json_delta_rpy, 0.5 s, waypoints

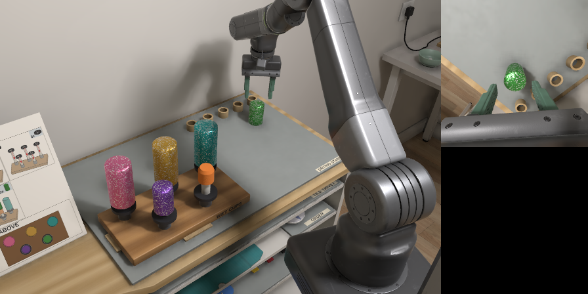R 689 -18 112, 0 0 -100, 34 94 -1, 60. Base. Camera -401 497 839, 74 -27 -62, -32 -95 3

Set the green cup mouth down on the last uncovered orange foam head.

{"arm": {"position": {"x": 0.9, "y": 0.8, "z": -63.6}, "rotation": {"roll": 0.0, "pitch": -0.1, "yaw": 0.0}}, "base": {"forward": 0.1, "left": -0.2, "turn_left": 0.0}}
